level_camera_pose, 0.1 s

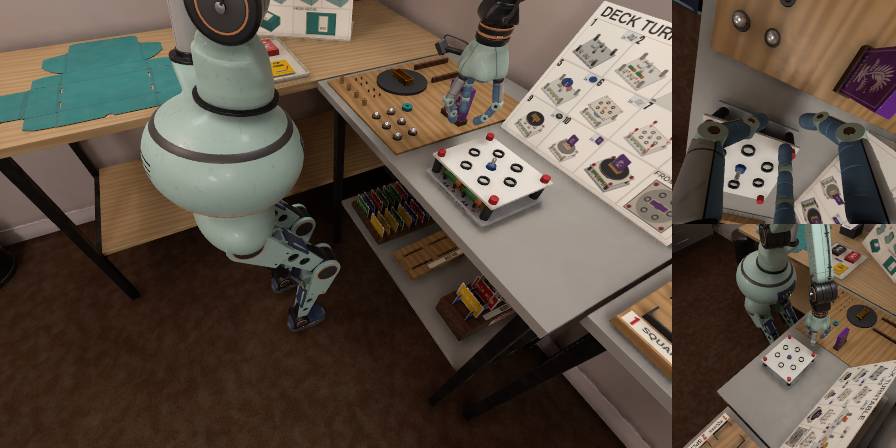R 287 383 632, 1 100 0, 93 -1 36, 40, tips 0 -29 147, 24 14 147, -23 15 146. Base. Camera 1278, 1 77 64, 100 -2 0
R572596408501600500593499536040t500500500i500500500m500500500 B500500500

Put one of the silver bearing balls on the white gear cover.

R563599413501600500598499521041i501500500m499500500
